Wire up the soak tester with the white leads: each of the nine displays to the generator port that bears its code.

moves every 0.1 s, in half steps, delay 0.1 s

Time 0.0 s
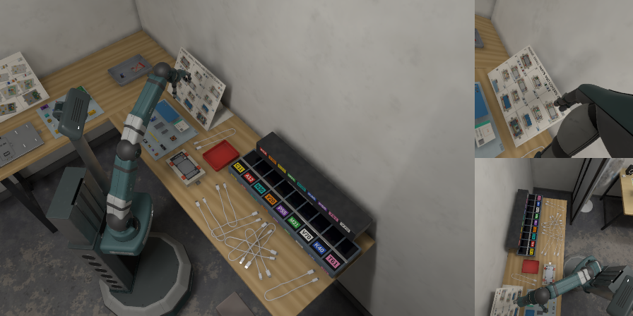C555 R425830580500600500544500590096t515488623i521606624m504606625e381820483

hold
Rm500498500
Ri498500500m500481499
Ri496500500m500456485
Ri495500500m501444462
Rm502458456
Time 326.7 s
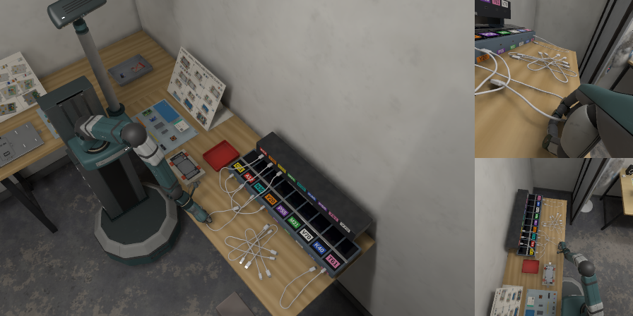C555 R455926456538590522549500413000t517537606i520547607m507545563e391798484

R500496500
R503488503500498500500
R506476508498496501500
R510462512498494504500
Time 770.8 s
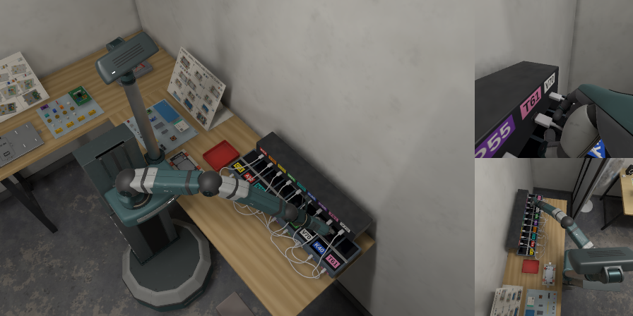C555 R590898431547578542567499426008t518530607i518563608m506543574e467818439

Rt500502500i500494500
Ri501494500
Rt500503499i500499499
R500500500t500504497i501494496m500500499
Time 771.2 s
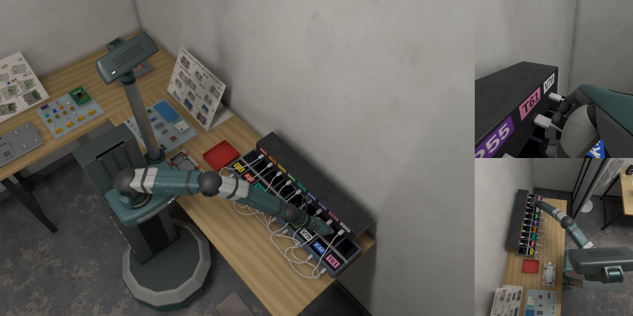C555 R590898431547578542567499426003t518532607i518558609m506543574e467818439

Rt501511493i502489492m500500497
Rt502516490i504483488
Ri504483489m500500497
Rt502517490i504482489m500500497
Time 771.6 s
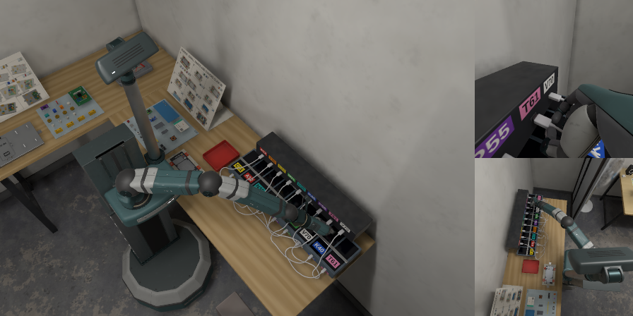C555 R590898431547578542567499426003t518533607i518558608m506543571e467818439

Rt501514492i503485491m500500497
Rt501510495i502489494m500500497
Rt501509495m500500497
Rm500500497
Rt501510494m500500497
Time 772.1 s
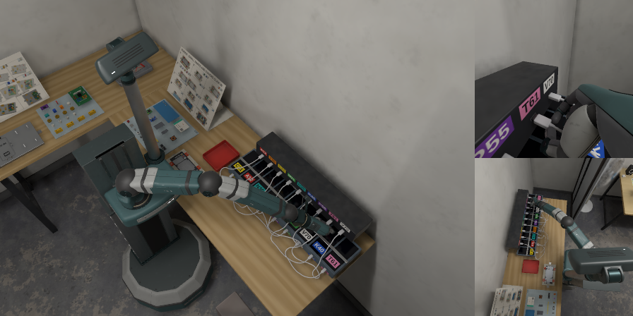C555 R590898431547578542567499426003t518533607i518558609m506543566e467818439

hold
R501498502m500501498
R504496505
R506496508t501511494i503488493m500501499
R509496511t501513493i503486492
